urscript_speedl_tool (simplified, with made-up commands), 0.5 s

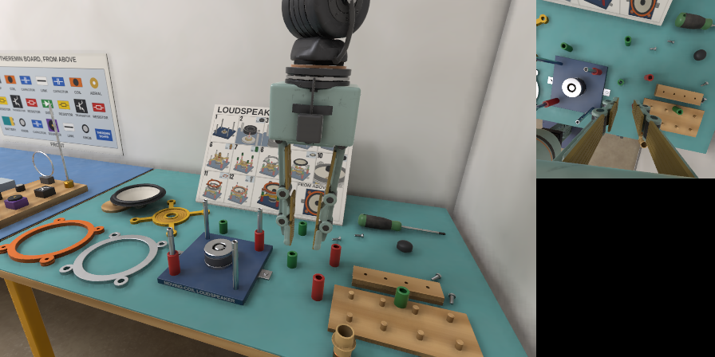R 65 261 433, -1 100 1, 97 2 -24, 36. Camera 375, 1 36 93, 100 -2 0

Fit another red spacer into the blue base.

speedl(in_tool([-0.038, 0.054, 0.046, 0.00, 0.00, 0.11]), a=5)
rq_move(203)
